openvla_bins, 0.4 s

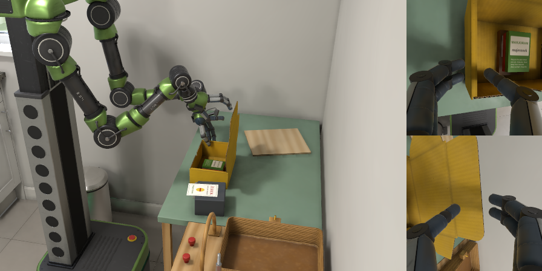R 82 -92 1803, 89 30 35, 45 -73 -52, 43, tips 0 -30 145, 12 30 147, -12 30 147. L 30 25 2049, 34 92 19, -29 29 -91, 29, tips 0 23 145, 12 -23 146, -12 -23 146. Base. Camera 1905, 1 -87 -49

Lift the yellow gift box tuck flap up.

146 136 138 131 121 141 68 128 133 127 128 124 127 128 124 127 128 131 129 128 128 128 36 128 125 128 128 131 128 128 131 128 128 128 128
